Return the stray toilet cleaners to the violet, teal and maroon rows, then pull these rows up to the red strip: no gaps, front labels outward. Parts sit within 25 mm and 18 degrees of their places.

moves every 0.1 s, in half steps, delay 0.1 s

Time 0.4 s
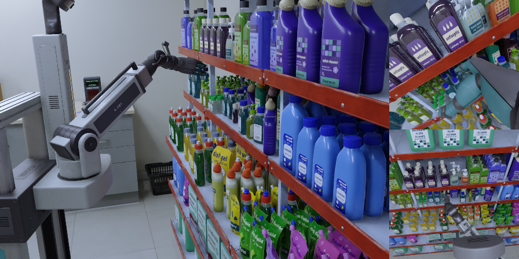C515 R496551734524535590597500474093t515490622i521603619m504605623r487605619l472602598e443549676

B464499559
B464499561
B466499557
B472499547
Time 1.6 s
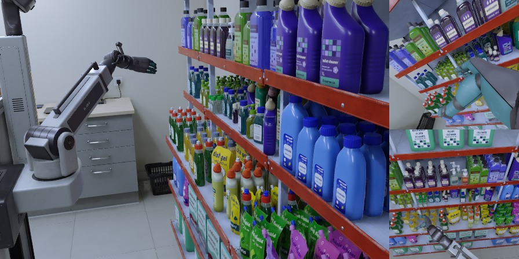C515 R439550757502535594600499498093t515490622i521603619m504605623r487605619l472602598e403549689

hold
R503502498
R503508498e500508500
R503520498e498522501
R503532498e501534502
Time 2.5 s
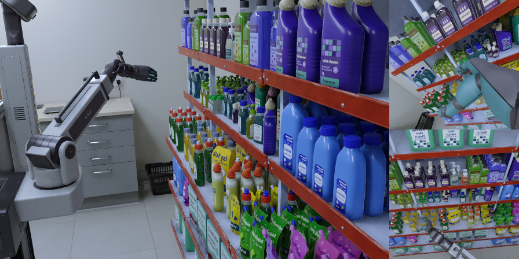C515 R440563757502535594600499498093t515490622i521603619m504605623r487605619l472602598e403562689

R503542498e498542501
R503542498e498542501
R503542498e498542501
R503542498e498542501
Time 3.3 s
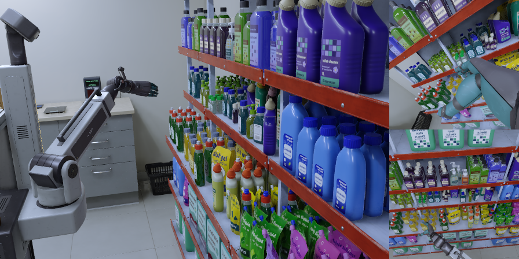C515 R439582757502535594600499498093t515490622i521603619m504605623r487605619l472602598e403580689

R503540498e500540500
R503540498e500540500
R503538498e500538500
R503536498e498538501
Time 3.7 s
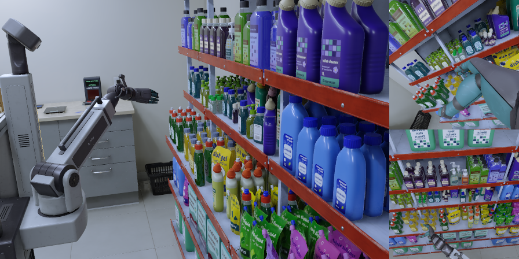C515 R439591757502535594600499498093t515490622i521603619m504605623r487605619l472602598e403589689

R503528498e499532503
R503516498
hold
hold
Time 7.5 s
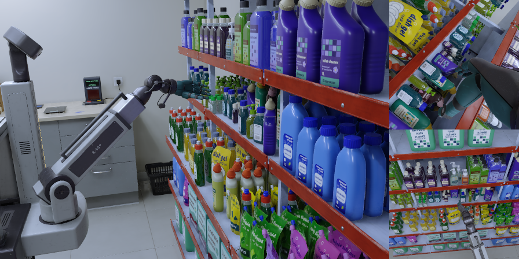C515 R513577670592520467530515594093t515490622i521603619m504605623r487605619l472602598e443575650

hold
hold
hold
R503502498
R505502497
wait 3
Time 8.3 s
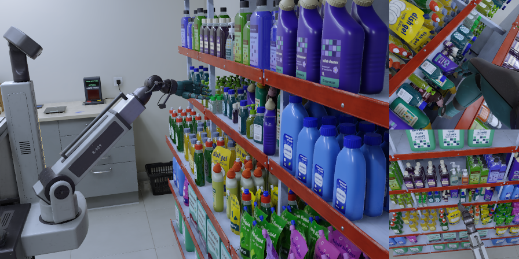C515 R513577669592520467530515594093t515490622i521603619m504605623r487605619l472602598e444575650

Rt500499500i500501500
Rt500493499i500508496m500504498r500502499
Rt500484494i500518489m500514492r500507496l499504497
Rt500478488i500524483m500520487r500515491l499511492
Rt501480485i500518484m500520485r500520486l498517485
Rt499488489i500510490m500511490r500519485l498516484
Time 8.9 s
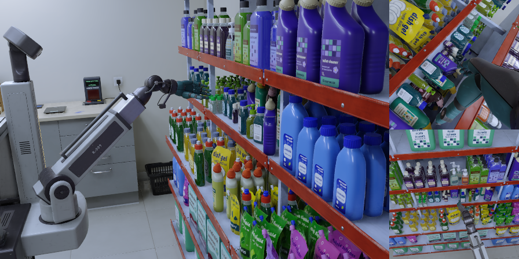C515 R513577669592520467530515594093t515471615i521624607m504621613r487616614l471609594e444575650

Rt500495494i500504494m500508492r500510491
Rt500498497r500506494
Rt500499498r500503497l499503495
B496500500
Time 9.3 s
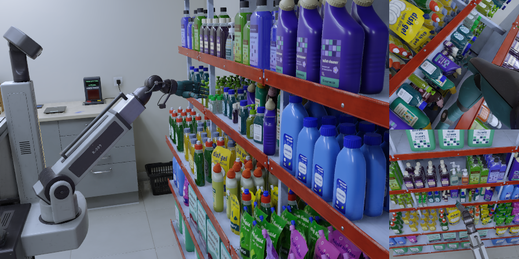C515 R513577669592520467530515594093t515463605i521631599m504632603r487631601l469622579e444575650

B486500499
B474499498
B470499498
B478499498
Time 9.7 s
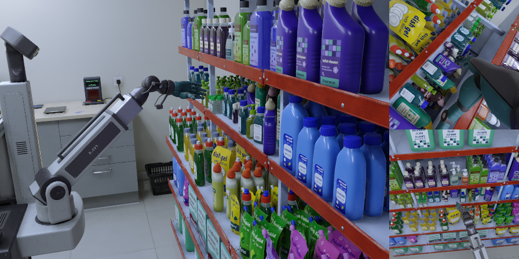C515 R507577667592520467530516594093t515463605i521631599m504632603r487632600l468624577e435575647

hold
hold
hold
hold
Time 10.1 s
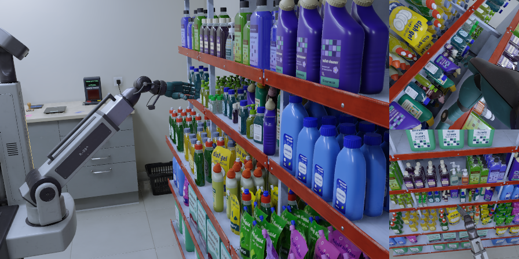C515 R504578666592520467531516594093t515463605i521631599m504632603r487632600l468624577e433575646

hold
hold
hold
R510502501501498502500t500501500i500499501m500499501r500498501l500499501
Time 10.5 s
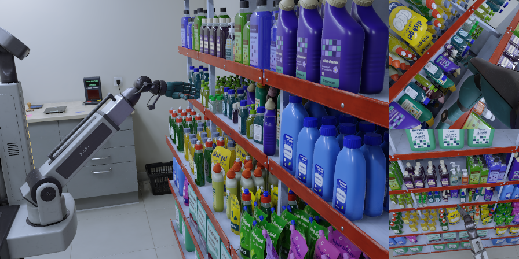C515 R503577665592520467531515594093t515463605i521631599m504632603r487632600l468624577e433575646

R517504501501494502500t500503502r500496504l501497504
R520506501503492501500t500510507i500495504m500496502
R523506502503492501500t500502501i500497503m500497503r500498502l500499501
R524506504502490503500t500504502i500496504m500495504r500496503l501499502
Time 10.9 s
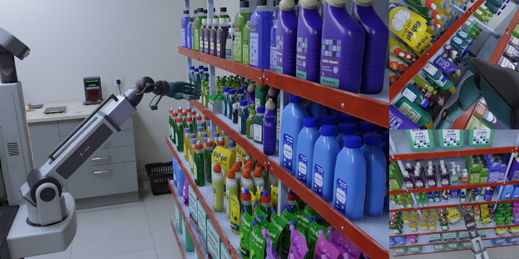C515 R506578666593521471526514595093t515468609i521628601m504630605r487629603l469621580e437576644

R524506504502490503500t500503502i500496504m500496504r500495504
R525506503504490502500t501504505i500496504m500495504r500495504
R527506504504490502500t501504505i500495504m500496504r500496504l501497504
R527506504503490501500t500504504i500495504m500496504r500496504l501496505
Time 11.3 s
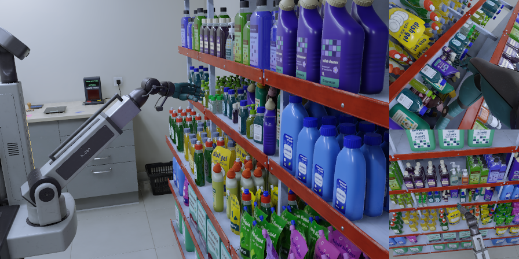C515 R511580668595524479519513597093t515472612i521623606m504624609r487624607l469620582e443576642

R527506504503490501500t500505503i500495504m500496504r500495504l501496505
R525506503502490503500i500495504m500495504r500494504l501495505
R525506503502492503500i500495504m500494504r500494504l501495505
R527506504504492502500t500501500i500495504m500494504r500495503l501496504
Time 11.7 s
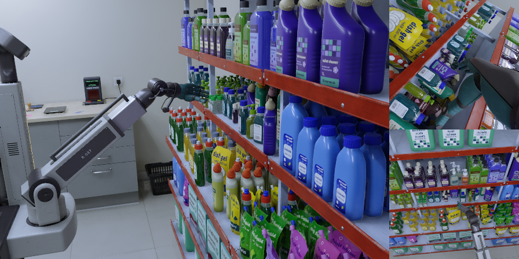C515 R516581669596525486511512599093t515477616i521617611m504619615r488618612l471615588e449576641

R525506505503490501500t500502501i500495504m500495504r500495503l501496504
R525506503503490501500t500505502i500494504m500495503r500496503l500496504
R525506503504490502500t500508503i500494503m500495503r500495503l500496504
R525506505502490503500t500509504i500495503m500496502r500495503l500495503
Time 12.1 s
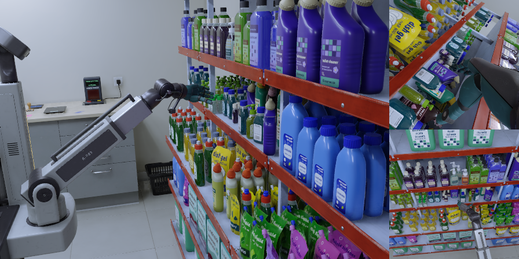C515 R522582671596526493504509599093t515481618i521610616m504612619r488612616l472609593e455577639

R525506505502492503500t500506502i500493503m500496501r500494503l500494505
R524506504504492502500t500496498i500498501m500499501r500498501l500496503
R524504504503492501500t500497498i500496501m500496502r500497501l500496503
R523504502503492501500t500501501i500497501r500495500l500496503
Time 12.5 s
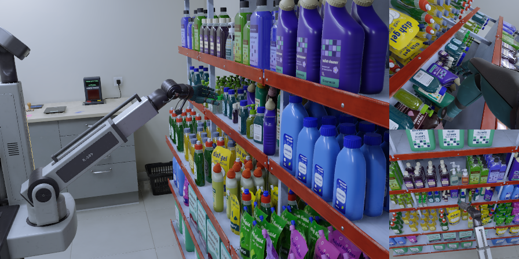C515 R527584673596528500497507600093t515485619i521605618m504608621r488606619l472603597e462577638

R523504502504494502500t500507503m500495501r500496501l500496502
R523504502502494503500t500510503m500496501r500495500l500497502
R521504503502494503500t500511501i500498501m500495500r500495500
R521504503504494502500t500509501i500495502m500494501l500497502
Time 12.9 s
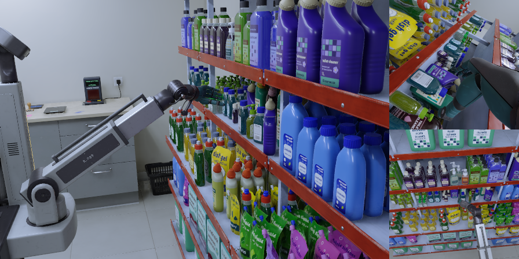C515 R531584674595530506492506600093t515492622i521601619m504603623r488601620l472599600e468577636

R519504504503494501500t500505500i500493502m500494500r500495500
R521502503501496502500t500505500i500493502m500494500r500495500l500497502
R521502503501496502500t500504500i500497501r500495500l500496502
R521502503501496502500t500504500i500498501m500495500r500495500
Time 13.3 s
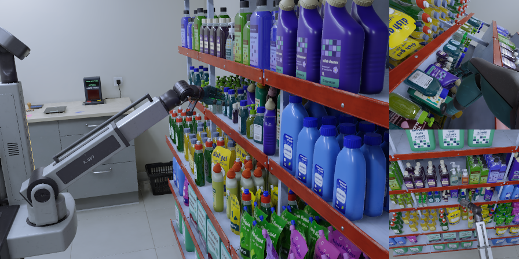C515 R536585675595531510488504599079t515500622i521594622m504596623r488594619l472595602e473578636

R523504502502496503500t500504500i500496501m500495500r500495500l500496502
R523502502504496502500i500495501m500495500r500495500l501496502
R521502503503496501500t500503500i500495501m500495500r500495500l501496502
R519502504501496502500t500503500i500495500m500495500l500496501
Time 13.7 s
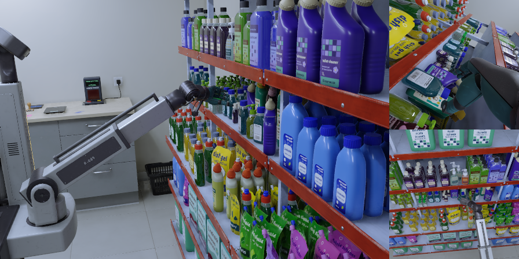C515 R540586676594532513485502599070t515505622i521590623m504590623r488588619l472590604e479578636

R518500502t500503500i500495500m500495500r500496500l500496501
R519500500501498502500t500503500i500496500m500495500l500497501
R517502501t500503500i500497500l500501500
Rt499503500l500501500
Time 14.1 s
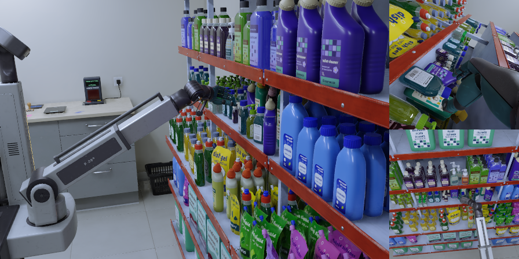C515 R544586677593533515483501599061t516508622i521584623m504584623r488584619l472586605e483578636

R504500500t500503500l500498501
Rt500507499i500495500m500497500
Rt500501500i501500500m500499500l500499500
R503500498500498500500i500499500m500499500r500498500l500499500
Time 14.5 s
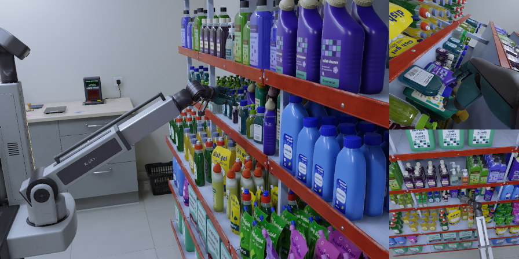C515 R545586678593533515483501599053t515514622i521581623m504582623r488584619l472585606e483578636

R513502501t500499500i500501500l500499500
R525502503501496502500
R537502505503494501500t500501500l500499500
R543502503503494501500l500498501
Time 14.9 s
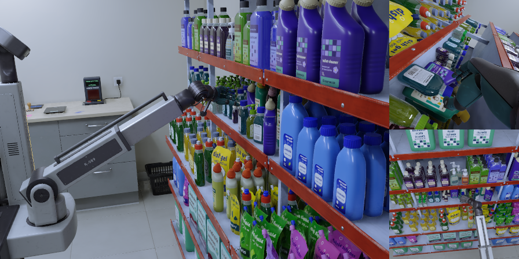C515 R548586678592534518481501598053t515513622i521581623m504582623r488582619l472584606e489578636

R540502503501496502500
R533502503501496502500
R518500502l500501500
hold
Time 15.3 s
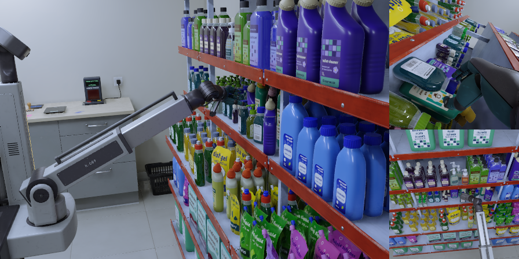C515 R556587680591534522477499597053t515513622i521582623m504582623r488582619l472582606e497578636

hold
Rt500503500i500496500m500497500r500497500l500496501
Rt500505500i500494500m500495500r500495500
Rm500495500l500495501
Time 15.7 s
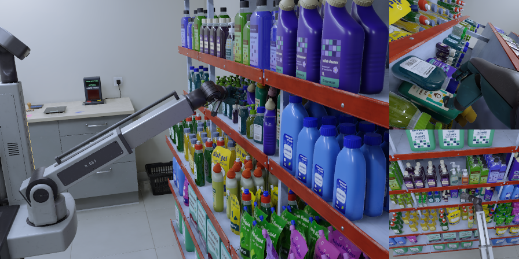C515 R556587680591534522477499597046t515517622i521577623m504578623r488579619l472579607e497578636

Ri500495500m500495500r500495500l500495501
Ri500495500m500495500r500495500l500495501
Rt500501500m500495500r499495500l500495500
Rt500502500i500496500m500495500r499495500l500495500
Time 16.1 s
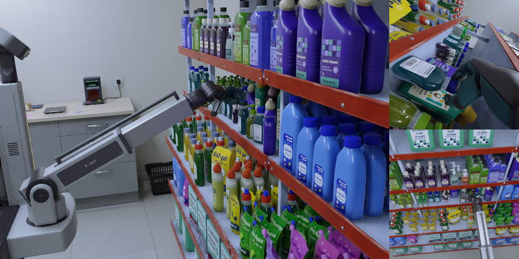C515 R556587680591534522477499597038t516519622i521572623m504572623r487573619l472573608e497578636

Rt499504500i500496500m500495500r500495500l500495500
Rt499505500i500496500m500495500r500495500l500493500
Rt500505500i500499500m500495500r500495500l500494500
Rt500505500i500501500m500495500r500495500l500494500
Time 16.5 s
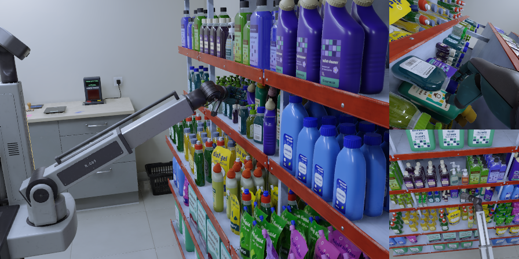C515 R556587680591534522477499597030t515523622i521569623m504567623r487567619l472566608e497578636

Rt500501500i500499500m500499500r500495500l500498500
Rt501509498i500495500m500498499
Rt502517495i500490498m500495498
Rt502522493i500488497m500493497
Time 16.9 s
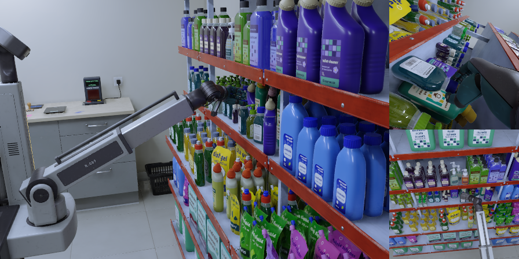C515 R556587680591534522477499597027t515526622i521568623m504568623r487563619l472564608e497578636

Rt502520493m500492497
R502498499t502521493i499486497m500490497r500498500l500498500
R502490499
R501488497
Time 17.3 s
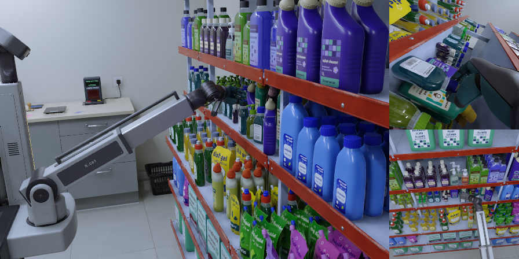C515 R556586680591534522477499597026t516526622i521568623m504567623r487561619l472563608e497577636

hold
hold
hold
hold
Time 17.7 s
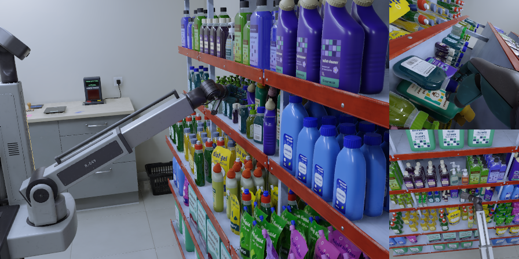C515 R556585680591534522477499597026t516526622i521568623m504567623r487561619l472562608e497576636

Rt500521493
R499496498
hold
hold
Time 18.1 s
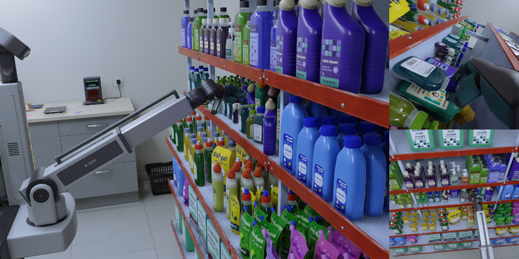C515 R556585680591534522477499597026t515526622i521568623m504567623r487561619l472562608e497576636

hold
hold
hold
R500482496
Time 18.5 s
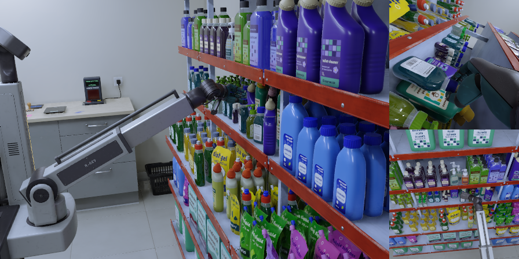C515 R556585680591534522477499597026t515526622i521568623m504567623r487561619l472562608e497576636

R497468492
R489466479500498500500
R479470468
R474482457500498500500
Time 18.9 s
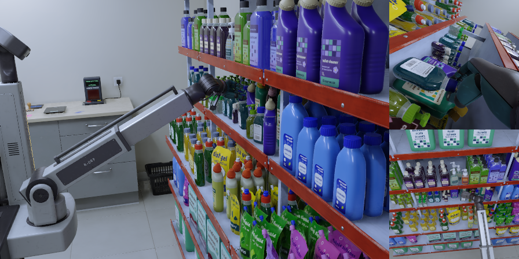C515 R553578675591534522476500597026t515526622i521568623m504566623r487561619l472562608e495570632

R470492450500496500500
R464496440500496500500t500520493
R461498432500496500500
R463500436
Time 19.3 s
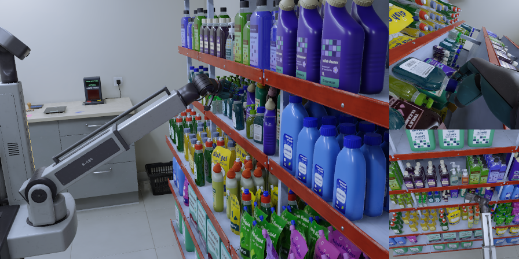C515 R546578663591534525474500596026t515526622i521568623m504566623r487561619l472562608e488570620

R469502444500496500500
R471512447
R471524445499496503500
R468542440499494503500
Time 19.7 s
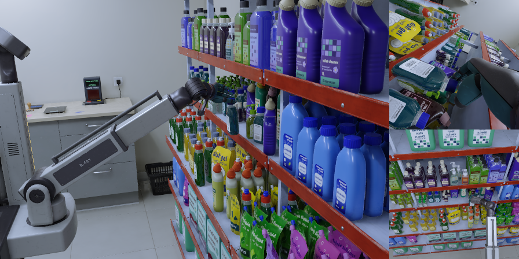C515 R537582649589535528470500595026t514526622i521568623m504566623r487561619l472562608e481573609

R465556432500494500500
R465564432500492500500
R468566432499490503500
R470570436499490503500
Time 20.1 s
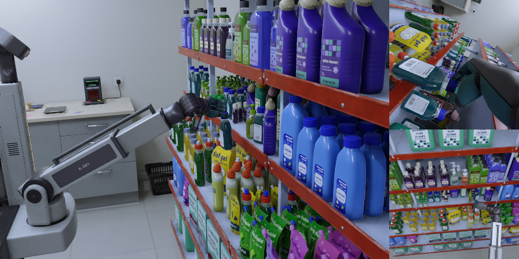C515 R530594636588535533465499594026t514526622i521568623m504566623r487561619l472562608e475585595

R474574445498492501500
R480584458498492501500
R488592470499492503500
R494598480499492503500
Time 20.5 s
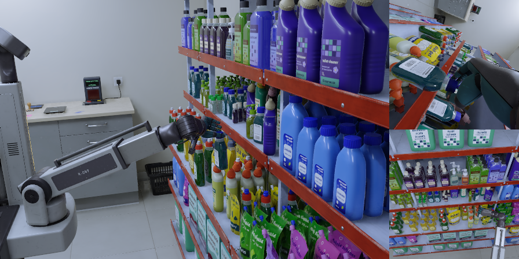C515 R525613626585535539459499591026t514526622i521568623m504566623r487561619l472562608e472601585

R497600488498492501500
R499600491498494501500
R502602492498494501500
R503600493498494501500
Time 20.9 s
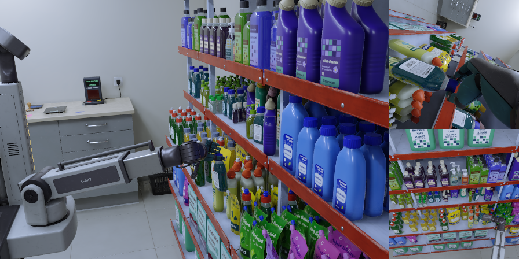C515 R525639624583535544453500588026t514526622i521568623m504566623r487561619l472562608e473621582

R504598495
R506594498
R510588501501506502500
R509574506501512502500
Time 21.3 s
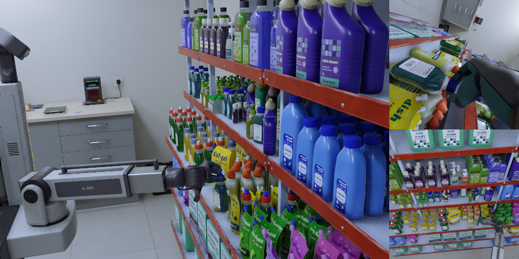C515 R526657624583535543454499589026t514526622i521568623m504566623r487561619l472562608e474638582

R503560512498516501500
R498542516498514501500
R497526514498512501500
R497514509
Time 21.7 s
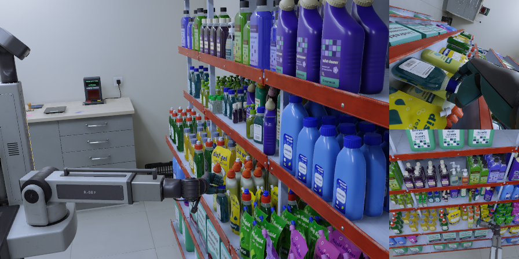C515 R527668627587536534464500593026t514526622i521568623m504566623r487561619l472562608e470647587

R499504503t500515496i500490498m501493497
Rt500505499i500497499m500498499
Rt501500500i500501500m500501500
Rt501500500r500501500l500501500
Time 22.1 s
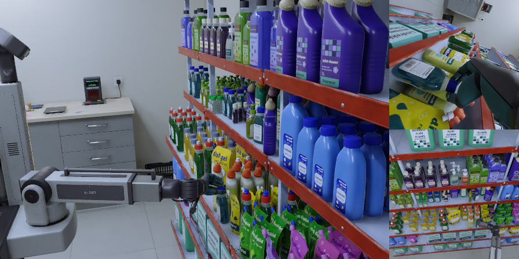C515 R526668627587536533464500593030t514524622i521569623m504568623r487561619l472563608e469647587

Rt501500500i500501500m500501500r500502500l500502500
Rt500499500i500501500m500501500
Rt500498499i500503500m500503500r500504500l500504500
R500500500t500494499i500506500m500508500r500509500l500509500
Rt501493500i500507500m500509500r500509500l500512500
Rr500510500l501510499
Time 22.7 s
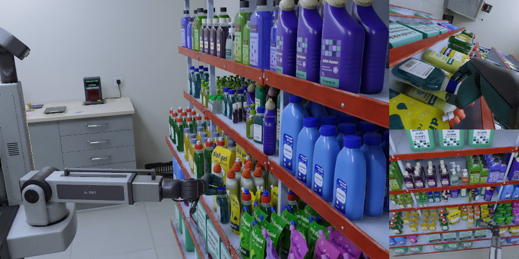C515 R526668627587536534464500593038t514520621i521574623m504573623r487568620l472570608e469647587

Rt501498501r500509500l501507499
Rr500506500l500504499
Rt500501500
hold
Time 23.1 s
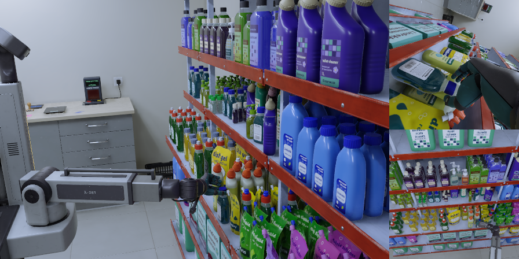C515 R526668627587536534464500593045t515517622i521577623m504578623r487578620l472579607e469647587

hold
hold
hold
R503502501
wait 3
R490474495
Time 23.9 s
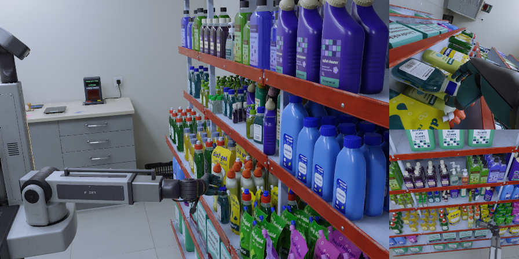C515 R527668627587536534464500593045t515517622i521577623m504578623r487578620l472579607e469647587

R480446491
R476426492500498500500
R478410493
R484404494500498500500
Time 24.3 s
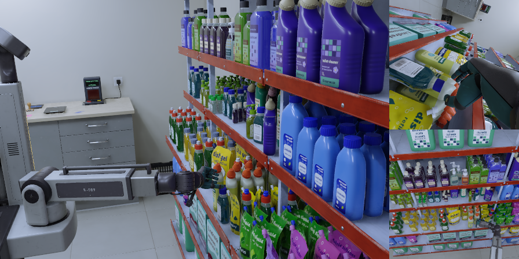C515 R522655626587536534463500593045t515517622i521577623m504578623r487578620l472579607e465634586

R490402495502496499500
R493402497
R496400498
R499400498500498500500
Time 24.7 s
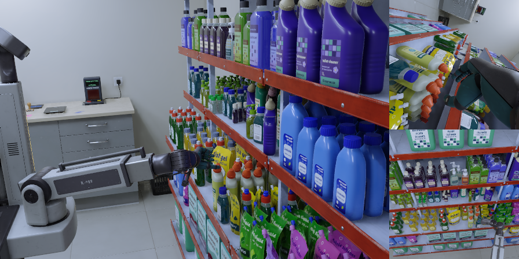C515 R519633625586536536462500592045t515517622i521577623m504578623r487578620l472579607e464616585

R501402502
R504408507
R507416510t500499500i500501500m500501500r500501500l500501500
R510432512502502499500
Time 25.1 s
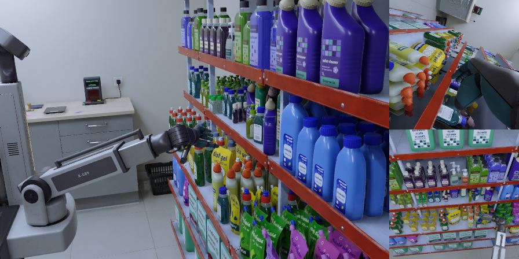C515 R519609626586537536461500592045t515517622i521577623m504578623r487578620l472580607e465598585

R515448519502506499500l500501500
R525466531501512497500i500501500r500501500l500501500
R537482545501518497500t500499500m500501500r500501500l500501500
R549496561502524499500
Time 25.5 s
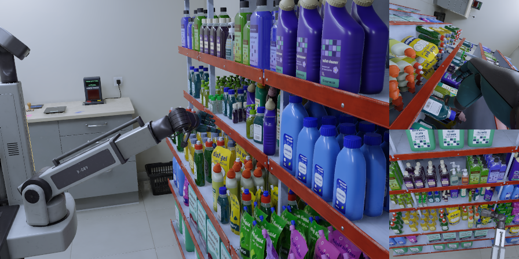C515 R523601631588536530468500595047t515517622i521578623m504578623r487579619l472581607e467591593

R560502571502530499500t500499500i500501500r500501500l500501500
R565506575499532498500m500501500r500501500
R568510575499530498500t500499500i500502500r500502500l500501500
R568508568501524497500l500501500
